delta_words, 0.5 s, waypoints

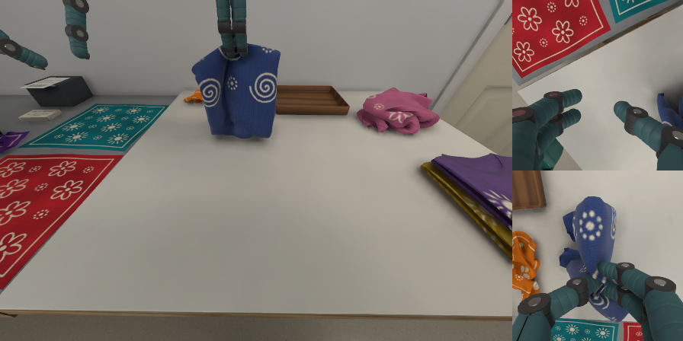R -34 55 390, 0 99 13, -3 13 -99, 0, tips 0 -5 142, 12 8 145, -12 8 145. L -258 41 277, 5 100 0, 50 -3 86, 33, tips 0 26 146, 12 -24 147, -12 -25 147. Base. Head 0 42. Camera 1049, 0 67 74, 100 0 0

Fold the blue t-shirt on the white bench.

R right 10 up 71 away 1 tipnear 4 ccw 12 tipright 1t500519489i500484493m500483492 L right 1 away 1 tipaway 0 close 1t500499500i500501500m500501500 B500500500 E499500
